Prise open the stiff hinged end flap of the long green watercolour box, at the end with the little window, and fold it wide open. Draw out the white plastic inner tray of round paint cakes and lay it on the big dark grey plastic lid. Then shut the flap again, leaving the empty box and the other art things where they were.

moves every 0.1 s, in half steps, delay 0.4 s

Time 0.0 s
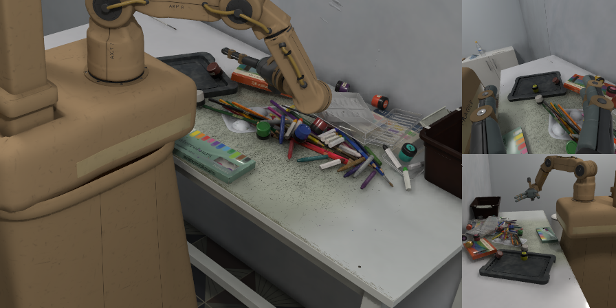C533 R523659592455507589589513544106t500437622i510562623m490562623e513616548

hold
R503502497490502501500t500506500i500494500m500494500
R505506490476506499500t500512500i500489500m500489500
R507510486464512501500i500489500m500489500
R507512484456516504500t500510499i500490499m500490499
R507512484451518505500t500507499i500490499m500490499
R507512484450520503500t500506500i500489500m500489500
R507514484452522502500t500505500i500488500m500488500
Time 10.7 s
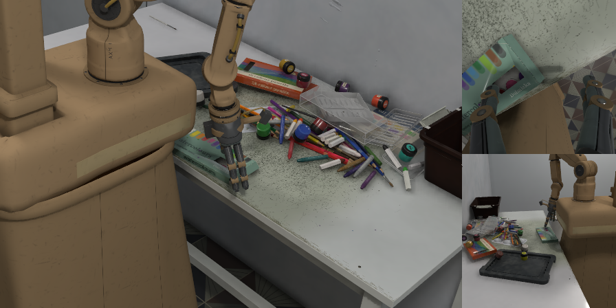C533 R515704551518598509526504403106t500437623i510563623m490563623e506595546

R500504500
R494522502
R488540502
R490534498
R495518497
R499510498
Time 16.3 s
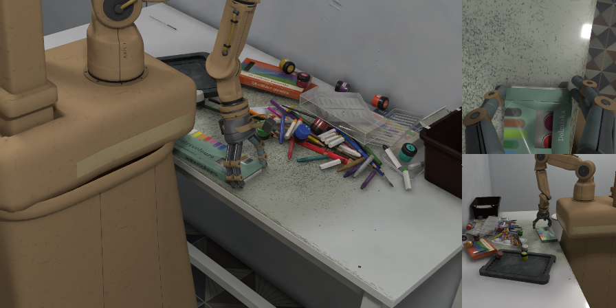C533 R525711557532591474444496417083t500451622i510548623m490549623e510606573

R500496500495500494500t500505500i500497500
R500492500491500489500t500504500
R501492502488500486500t500502500m500495500
R501492502488500486500t500501500i500501499m500496500
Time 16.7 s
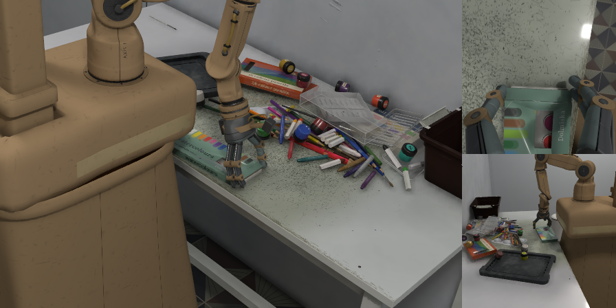C533 R525711557532591474444496417079t500452623i510544624m490548623e510606573

R497492503488500486500t500501500i500502499
R497492503488500486500t500501500i500503500m500497500
R495494504488500486500t500501500m500498500
R494496505488500486500i500502500
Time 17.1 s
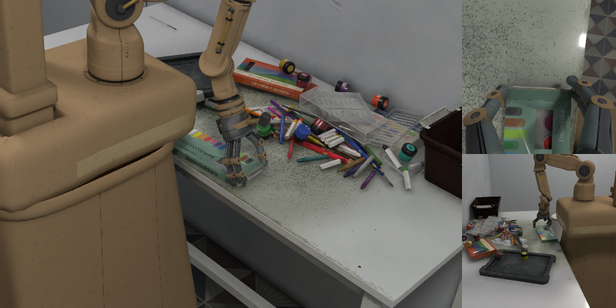C533 R525709557540586467444494417078t500452622i510542624m490547623e508607578

R494496505488502486500t500501500
R494496505488502486500
R498498504492500491500t500500501m500498500
R501500502
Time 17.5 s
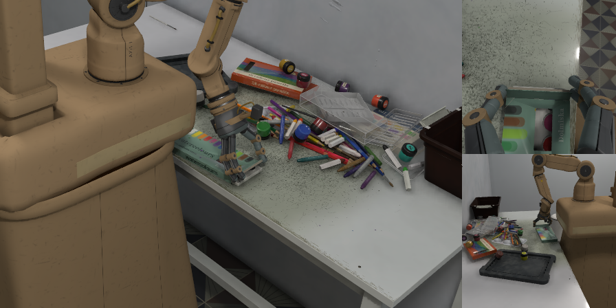C533 R524707558549578460443493418081t500451622i510545624m490547623e505611586

hold
Rt500501500m500499500
hold
R500502500t500501500
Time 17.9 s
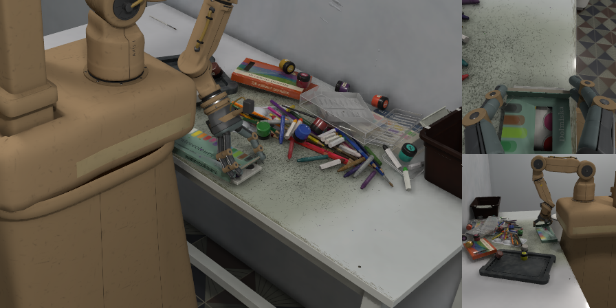C533 R523706559554572455442493419082t500450623i510545623m490547623e502614591

R500504500t500499500m500501500
R502500499t500498500i500502500
R502494499503500503500t500497500i500503500m500502500
R502488499510498512500t500497500i500504500m500503500
R503486497519494523500t500495500i500508500m500507500
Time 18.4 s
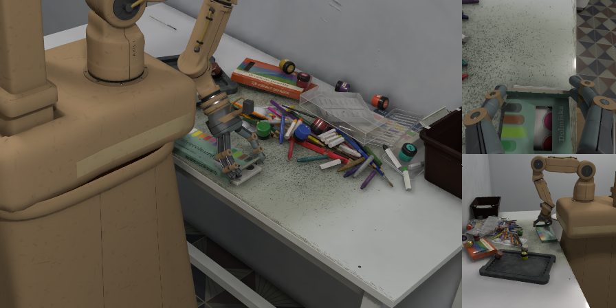C533 R523707559554572455442493419082t500450623i510545623m490547623e502614592

R503488497523492527500t500492500i500512500m500511500
R503490497522490529500t500492501m500509501
R502490493516482525500t500495500i500509500m500508500
R500492487512472521500t500496499i500505500m500505500
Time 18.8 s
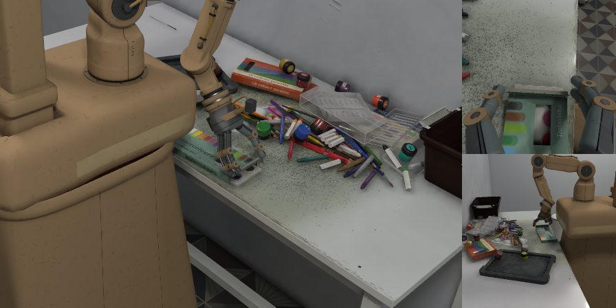C533 R523705559548579462445494417089t500446623i510549623m490550623e505607585

R499496483511468519500t500498499
R499498480513470518500m500501500
R497498479513470518500
R495498478510468518500
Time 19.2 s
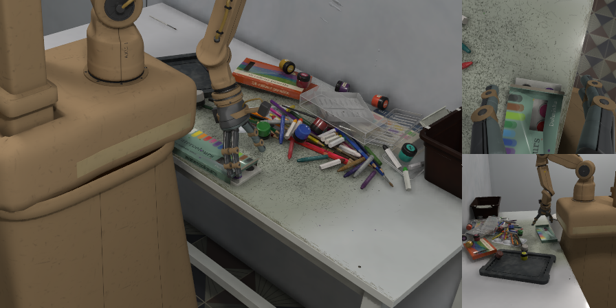C533 R522703558535591479458496409106t500438623i510562623m490562623e507598571

R493500482506466513500
R491502487505464509500
R491504489504464507500
R488508489502464506500
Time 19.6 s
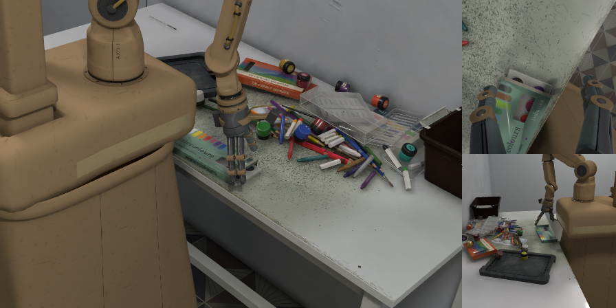C533 R521703553525597495481500402106t500436622i510563623m490563623e507595557

R487510490503462503500
R488510492503464503500
R493506495501478502500
hold
